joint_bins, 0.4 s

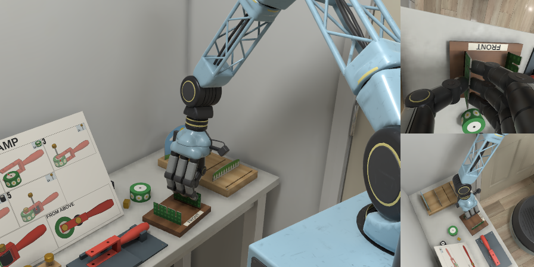R joints 23 55 21 99 -14 34 -108, 717 -45 64, -6 17 -98, -34 92 18, 0, tips 0 -9 173, 30 11 176, 0 10 177, -30 11 177. Torso joints 610. Camera -268 657 812, 72 -54 -43, -59 -81 3

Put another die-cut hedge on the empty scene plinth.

127 131 127 127 127 126 128 0 128 128 128 128 128 128 128 128 128 128 128 128 128
